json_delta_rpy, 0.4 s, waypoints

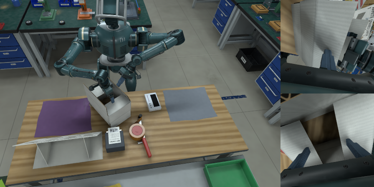R 468 -50 200, -7 8 -99, -85 -52 2, 109. L 422 22 254, 40 -59 -70, 39 -58 71, 0. Base. Camera 1208 51 1167, -61 10 -79, 9 99 5

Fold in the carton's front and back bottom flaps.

{"right": {"position": {"x": 0.5, "y": -0.1, "z": -1.2}, "rotation": {"roll": 0.1, "pitch": 0.2, "yaw": 0.1}}, "left": {"position": {"x": 5.5, "y": -8.3, "z": -13.8}, "rotation": {"roll": 0.4, "pitch": 0.6, "yaw": 0.0}}, "base": {"forward": -0.1, "left": 0.0, "turn_left": 0.0}}
